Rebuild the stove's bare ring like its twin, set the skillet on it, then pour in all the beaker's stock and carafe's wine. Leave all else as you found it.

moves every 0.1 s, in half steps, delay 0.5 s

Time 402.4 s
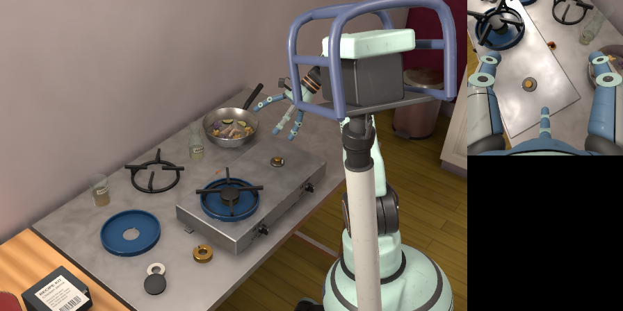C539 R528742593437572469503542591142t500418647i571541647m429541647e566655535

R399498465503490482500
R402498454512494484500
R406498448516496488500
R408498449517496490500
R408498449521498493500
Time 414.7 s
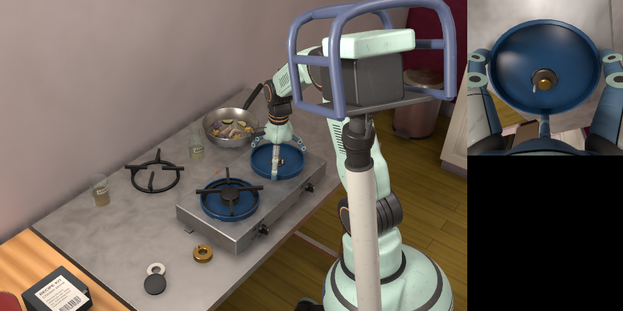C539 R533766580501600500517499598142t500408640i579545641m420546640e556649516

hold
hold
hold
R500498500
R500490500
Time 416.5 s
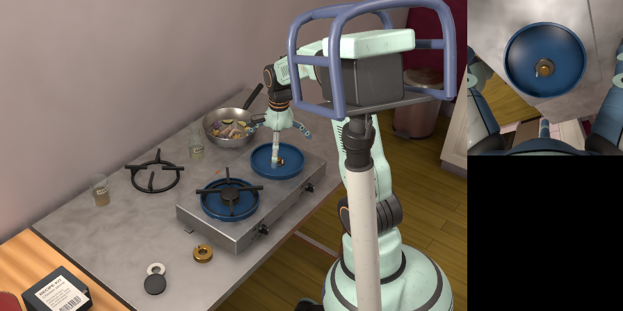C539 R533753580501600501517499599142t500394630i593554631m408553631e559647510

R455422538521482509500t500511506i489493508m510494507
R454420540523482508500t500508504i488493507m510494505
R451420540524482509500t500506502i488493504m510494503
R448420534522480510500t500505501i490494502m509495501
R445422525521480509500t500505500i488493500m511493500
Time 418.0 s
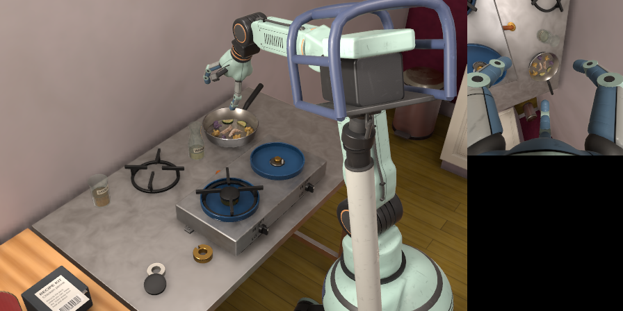C539 R493706589472589537475456586102t500435647i548528646m451528647e563644498

R442500415497480499500t500510500
R442502415498480501500t500502499i494496499m507496499
R443500413498480501500t500504500i499500500m501500500
R445500416497480499500t500506499i493496499m506496499
R446502414497480499500t500503500i502501500m498501500
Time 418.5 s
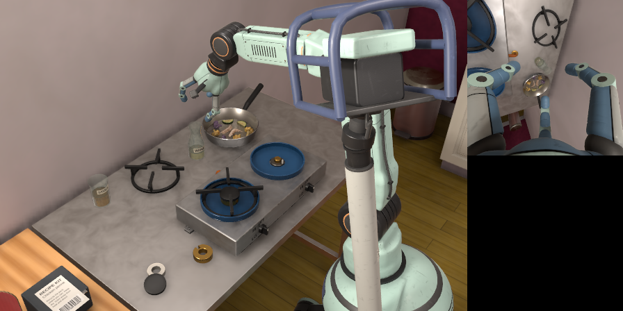C539 R475705566466589531459457580078t500449647i539522646m461523647e565643495

R449508412497478499500
R458520411498476497500i504502501
R469532414498476492500t500499500
R486552420498474488500
R503568429498472485500
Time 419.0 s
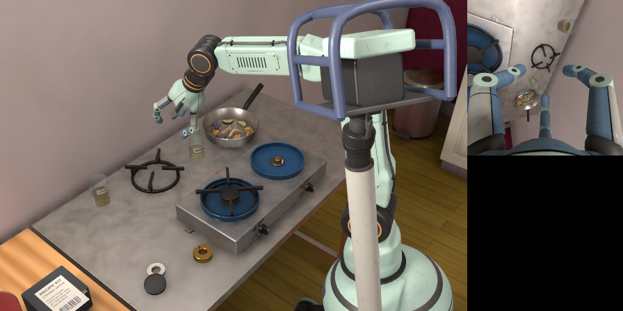C539 R459705543462589523444458572064t500458646i534520646m466520646e564643496

R521578444496474481500
R533584458497478479500
R539588468500480479500
R545588474500480479500
R547588478499480478500
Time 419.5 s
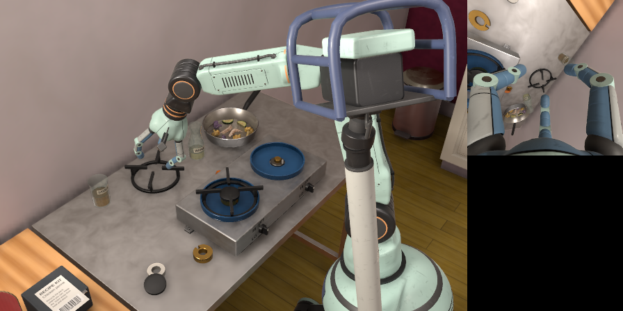C539 R451715519465593513426464557069t500457646i538521647m464521646e558644496

R546588476499482478500
R546588476500482479500
R544586477501480478500
R541578479500482479500
R536568482499486482500
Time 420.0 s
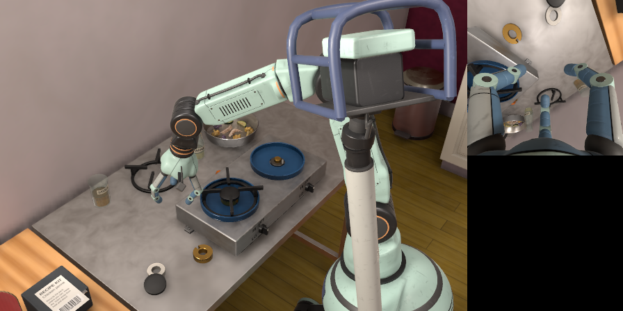C539 R461738509481598507411480540069t500457646i538521647m464521646e554646496

R527550487500490488500
R516528491500494493500
R509512495
R502502499
hold
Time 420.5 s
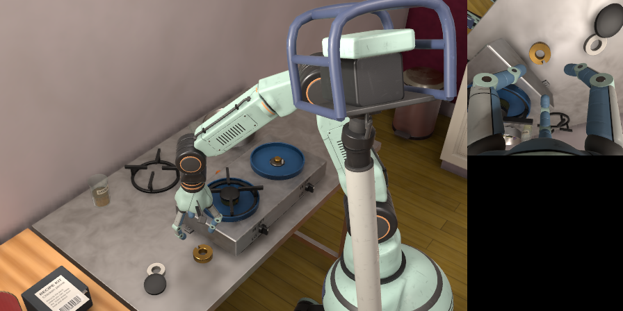C539 R474762502500600505403499524069t500457646i538521647m463521646e546649496

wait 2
R498508501
R498520501
R497536499500502500500
R498548497
R498546497
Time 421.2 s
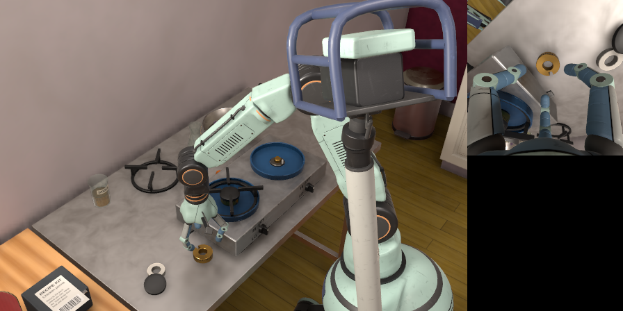C539 R477767501504600505402503520069t500457646i538521647m463521646e542650496

R499540498
R500530500
R500522500
R500512500
hold
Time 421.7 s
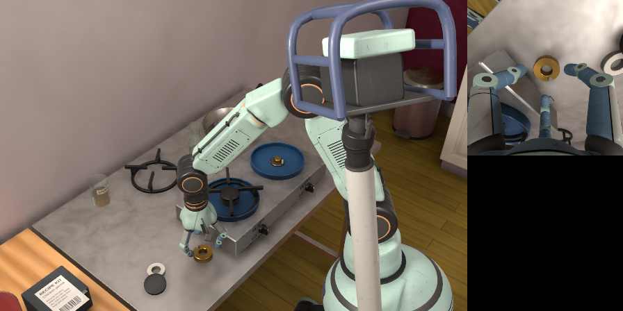C539 R476774501505600505402503521069t500457646i538521647m463521646e537653496

hold
Rt500506500i495497500m505497500
Rt500512500i489494500m510494500
Rt500512500i489494500
Rt500502500i498499499m501500500
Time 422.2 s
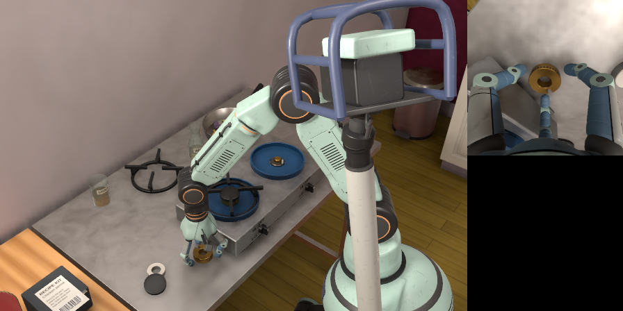C539 R476782500505600505402503521069t500457646i538521647m463521646e532656497

Rt500503499i495497498m505497499
Rt500510497i487492495m512493496
Rt500518494i478487491m521488491
Rm520489492
hold
hold
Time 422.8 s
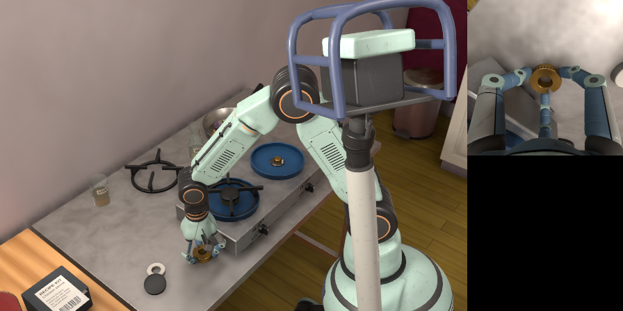C539 R476782500504600505402503521052t500466647i530517647m470517646e532656497

hold
Ri480489492
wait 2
R500498500
R500488500
R500474500500502500500
R499452503500506500500
R496430505500514500500
R494424510500528500500
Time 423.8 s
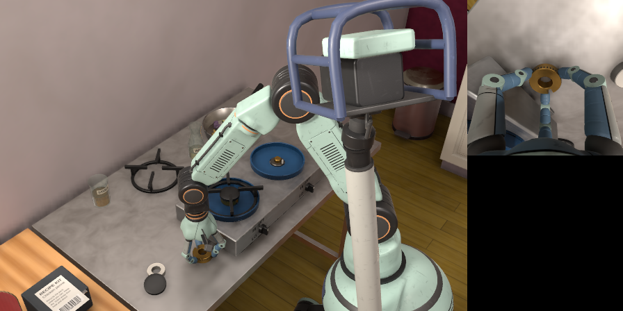C539 R476782500504600505402503521047t500469646i527516646m473516646e532656497

R490424515500540500500
R488422519499548498500
R486416520499552498500
R487414521500552500500
R490418522502550499500
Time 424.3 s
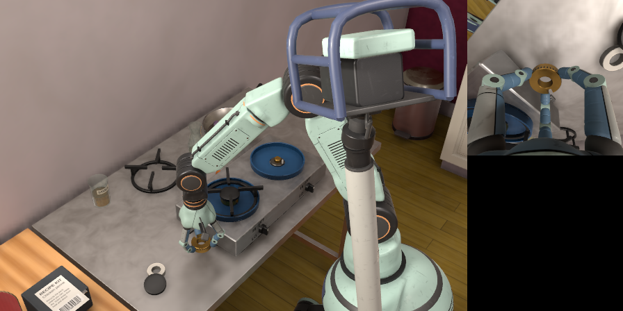C539 R476770501505600505404503529047t500469646i528516646m473516646e538652496

R493424525502552499500
R499432531500554500500
R510446538500552500500
R519456545500550500500
R529468550500550500500
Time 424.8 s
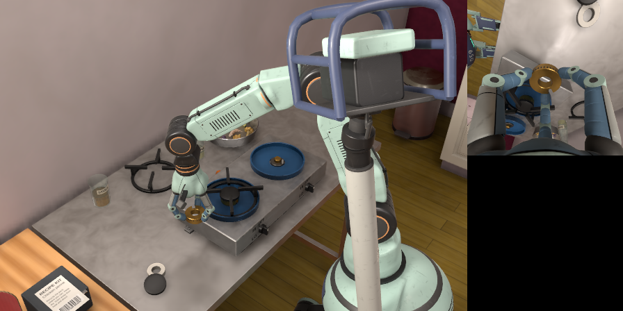C539 R473747506506600502428503569047t500469646i528516646m473516646e546649497

R537478557502552499500m518488492
R546488564502552499500
R550496568500552500500
R551500570500552500500
R554500570502552499500
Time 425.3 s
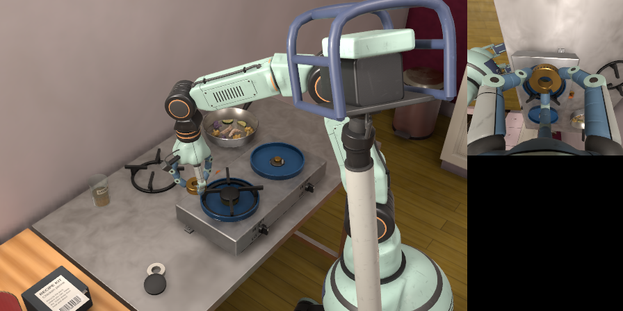C539 R475732516506600498470504595047t500469646i528516646m473516646e552647498

R553498569502550499500
R555500568502552499500
R554504566501552497500
R555508563499550498500
R559514558502550499500
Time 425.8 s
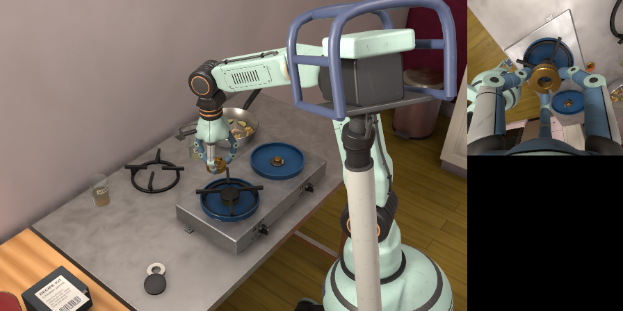C539 R488730534505600495520504598047t500469646i527516646m473516646e559645498

R560520553502552499500
R563526549502552499500
R564532547502552499500
R563536542502552499500
R564540539502552499500
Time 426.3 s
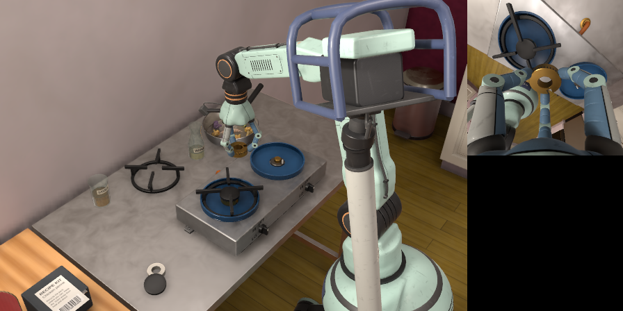C539 R504731553502600493564504577047t500469646i527516646m473516646e561644499

R562538536502548499500
R557536532501544497500
R549530525499538498500
R538524522500530500500
R525516516502520499500
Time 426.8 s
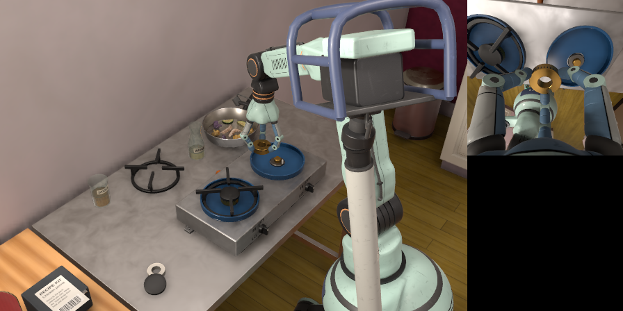C539 R521740566499600493593504536047t500469646i527516646m473515646e562644500

R514508508502512499500
R506502503
hold
hold
hold
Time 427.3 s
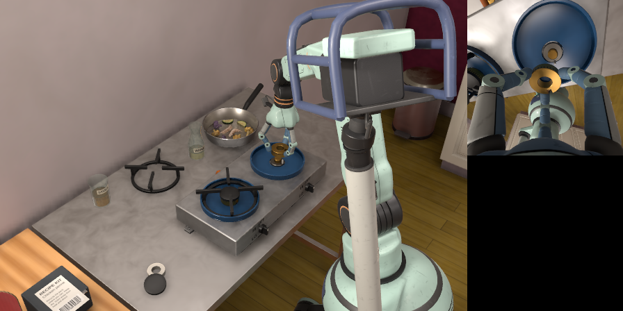C539 R535749573496600493600504500047t500469646i527516646m473515646e561645505

hold
R498504504
R494510510502500499500
R490518519503502501500
R489524525503502501500
R491526521503502501500
R493522516504502500500
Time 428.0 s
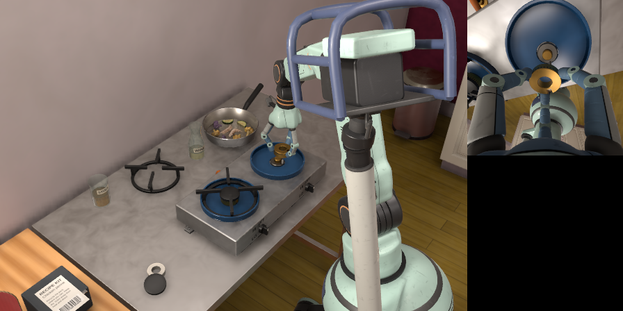C539 R536750574497600494600503497047t500469646i527516646m473515646e561645505

R495518507
R498516501
R502516499i481488491m519490492
R500516500
R500512500
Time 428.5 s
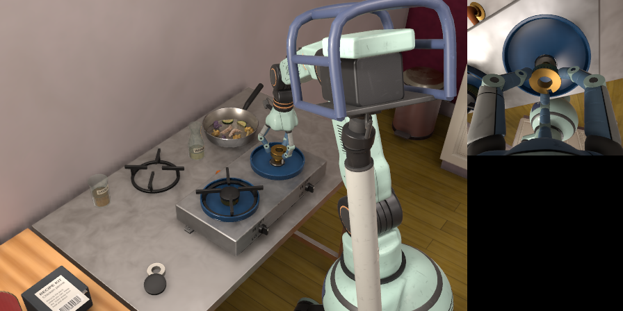C539 R534755579496600496600503495047t500469646i527516646m473515646e559647511

R500510500
hold
hold
hold
R500500500t500508498i490494497m509494497
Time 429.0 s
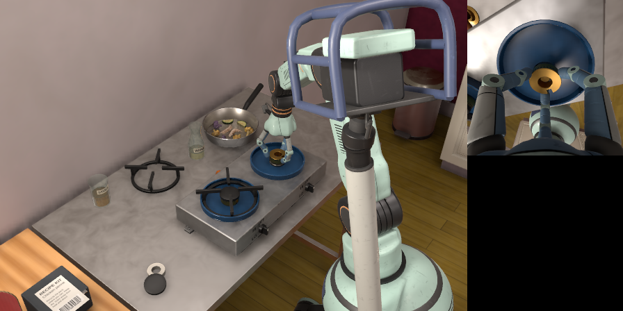C539 R533761580497600497600503495047t500469646i528516646m473516646e557648514

Rt500501500i499500500m501500500
Rt500498500i502501500m498501500
Rt500496500i503502500m497502500
Rt500489500i508505500m491505500
Rt500489500i509506500m490505500
Rt500492500i507504500
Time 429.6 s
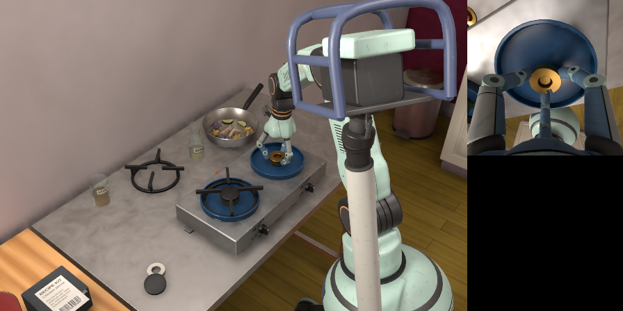C539 R533762580497600497600503495047t500468646i528516646m473516646e557649515

Rt500497500
Rm499501501
hold
hold
hold
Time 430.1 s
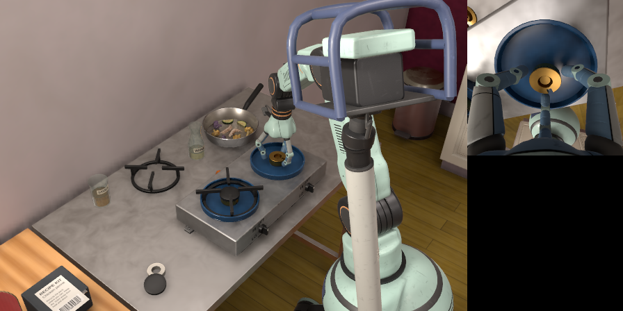C539 R533762580497600497600503495065t500458647i535520647m466520646e557649515

R500494500
R500482500
R494468501500494500500
R481458504500486500500
R465464507499474498500
R446482510499460498500
R431496512497452499500
R426502512497448499500
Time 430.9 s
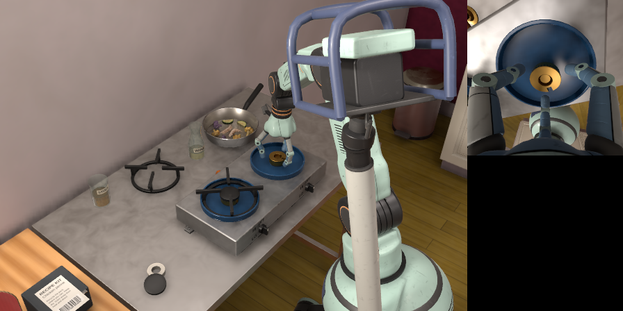C539 R533760580497600497600503495073t500456647i538522646m462522647e558648514

R426502512499446498500
R425500511499446498500
R429500509499446498500
R430500506499446498500
R430500499499446498500
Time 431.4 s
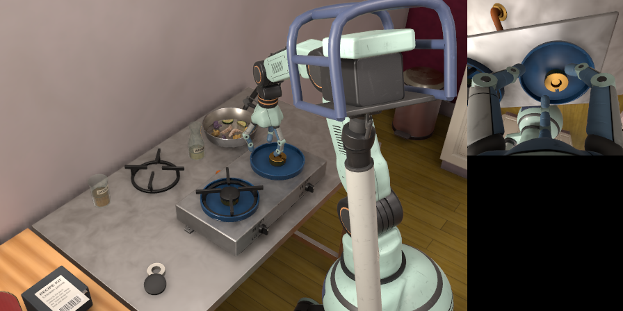C539 R522753582499600496597502524073t500456647i538522646m462522647e555650515

R432502490497446499500
R437502483497446499500
R439500478497446499500
R443498468499446498500
R446500462498446497500
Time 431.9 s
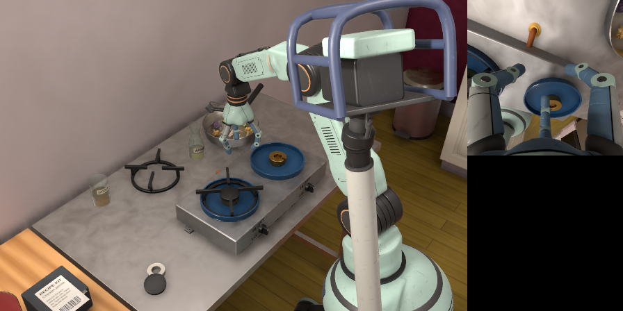C539 R502753585504600495572500569073t500456647i538522646m462522647e545656523

R449500455496446498500
R452500449497446499500
R453502442496446498500
R455500441496448498500
R455500441496448498500
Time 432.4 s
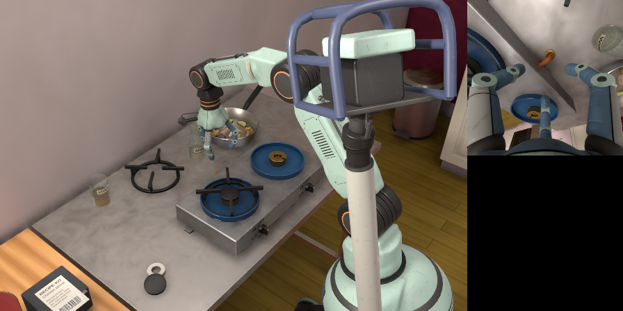C539 R484753579509600497528501596073t500456647i538522646m462522647e536661524

R455500441496446498500
R455500441496446498500
R456500440496446498500
R456500440496446498500
R455500438496446498500
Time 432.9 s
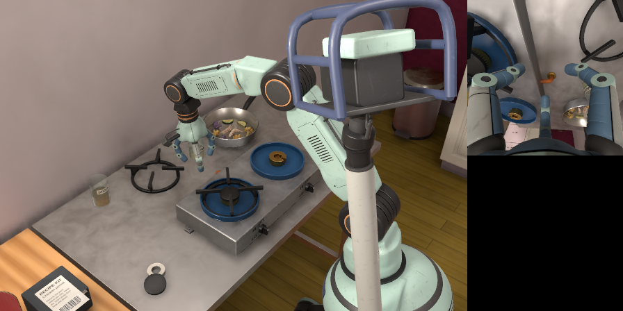C539 R471753565513599499477504597073t500456647i538522646m462522647e530663519

R456500440498448497500
R458500439498448497500
R459500436496446498500
R459500436496446498500
R457500437498446497500
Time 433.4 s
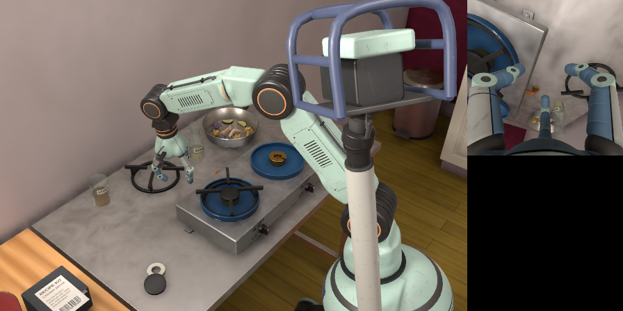C539 R458753549515599504431508572073t500456647i538522646m462522647e524665513

R459502436499446494500
R459502436497448495500
R459500436498446497500
R464500438498446497500
R467502438497446495500
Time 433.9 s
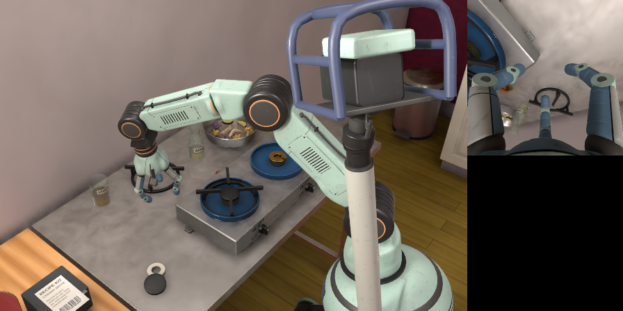C539 R447753531515598509405512528073t500456647i538522646m462522647e518668506

R471504438499446494500
R481508439500448496500
R491510440500448496500
R501512442499446494500
R509514444499446494500
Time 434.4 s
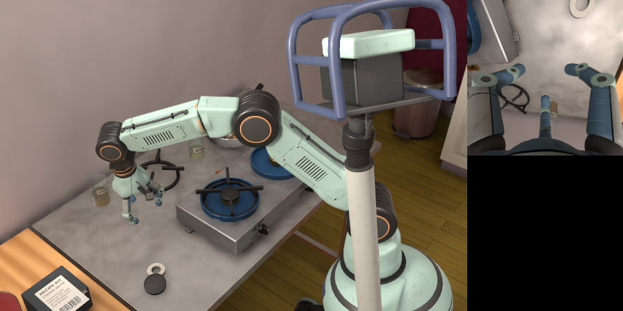C539 R435753514513598515404517477073t500456647i538522646m462522647e512673498

R518518443500448496500
R528520445500448496500
R538524446500446493500
R545524449500448493500
R546524451501450495500
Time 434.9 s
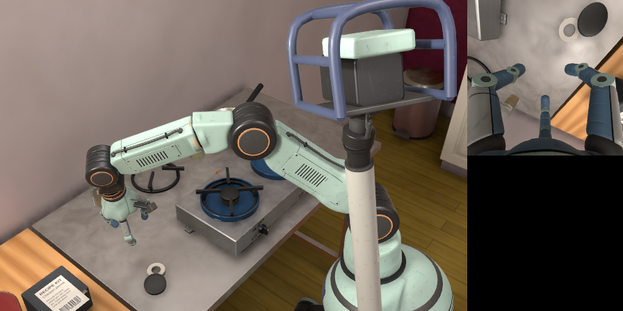C539 R431756497510597521429521433073t500456647i538522646m462522647e509675489

R541522456501456495500
R535520464501462495500
R525514474501474497500
R514508485499484498500
R508504493499492498500
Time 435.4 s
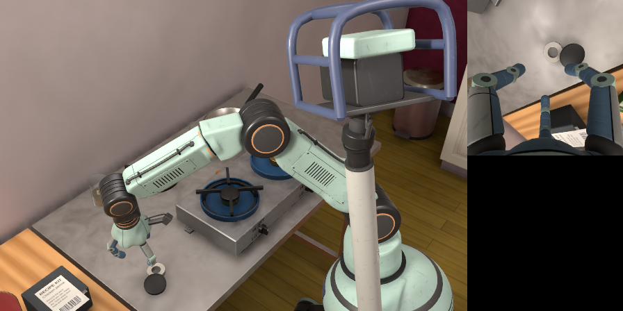C539 R439762482503597525473525407073t500456647i538522646m462522647e516668484

R502502496
hold
R500500500500500500500
hold
hold
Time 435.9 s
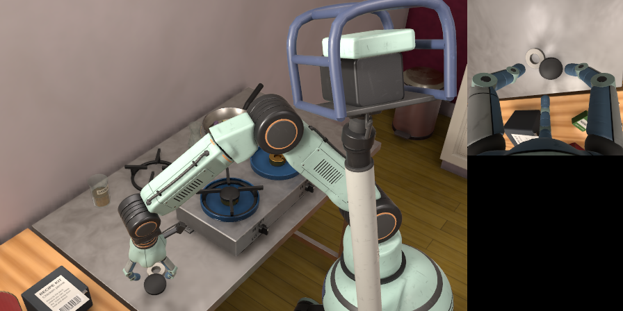C539 R447766474499596526504526404073t500456647i538522646m462522647e520664481

R498510501
R497524499
R496540500497502499500
R494550501497504499500
R496548505
R498540508
